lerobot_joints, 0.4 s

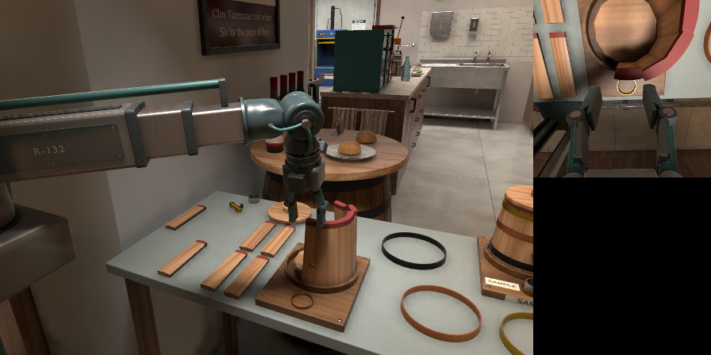R joints 56 93 64 64 9 -87 -56, 425 -486 203, 20 0 -98, 0 -100 0, 48. Torso joints 702. Base. Camera -225 -718 557, 84 42 -36, 44 -90 -2
{"j1.pos": 55.9, "j2.pos": 93.3, "j3.pos": 64.2, "j4.pos": 64.2, "j5.pos": 9.5, "j6.pos": -87.0, "j7.pos": -56.0, "grip.pos": 50, "t1.pos": 702.2, "forward.pos": 0.0, "left.pos": 0.0, "turn_left.pos": 0.0}

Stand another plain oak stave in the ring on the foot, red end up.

{"j1.pos": 46.1, "j2.pos": 94.6, "j3.pos": 33.0, "j4.pos": 33.0, "j5.pos": 1.4, "j6.pos": -93.3, "j7.pos": -46.1, "grip.pos": 50, "t1.pos": 702.2, "forward.pos": 0.0, "left.pos": -0.1, "turn_left.pos": 0.0}
